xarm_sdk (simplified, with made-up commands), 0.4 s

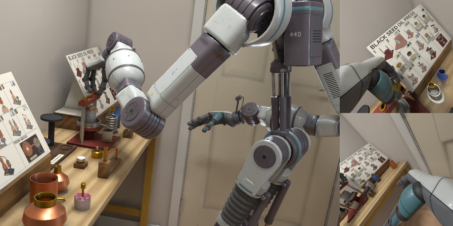R 390 -166 68, 37 83 -42, 87 -46 -16, 119, tips 21 -14 152, 30 130 154, 6 130 154. L 711 179 207, 4 0 -100, -99 -13 -4, 22, tips 21 -36 153, 33 -78 154, 9 -79 154. Base. Camera -663 1419 634, 59 -76 -26, -77 -63 11
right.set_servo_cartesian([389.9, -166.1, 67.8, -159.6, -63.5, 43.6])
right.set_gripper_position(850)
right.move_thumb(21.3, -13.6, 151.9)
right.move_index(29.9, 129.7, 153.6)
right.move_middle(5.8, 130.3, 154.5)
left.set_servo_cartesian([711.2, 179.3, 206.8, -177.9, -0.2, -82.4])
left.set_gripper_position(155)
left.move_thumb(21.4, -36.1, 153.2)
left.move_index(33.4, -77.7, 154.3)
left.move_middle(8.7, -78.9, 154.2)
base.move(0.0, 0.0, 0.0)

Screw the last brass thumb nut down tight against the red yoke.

right.set_servo_cartesian([389.9, -166.1, 67.9, -159.6, -63.5, 43.6])
right.move_thumb(21.2, -13.5, 151.9)
right.move_index(30.0, 129.5, 153.6)
right.move_middle(5.7, 130.2, 154.5)
left.set_servo_cartesian([711.1, 180.0, 207.8, -177.9, 0.0, -91.8])
left.set_gripper_position(30)
left.move_thumb(23.4, -55.3, 148.0)
left.move_index(32.4, -69.1, 151.2)
left.move_middle(8.7, -69.8, 151.2)
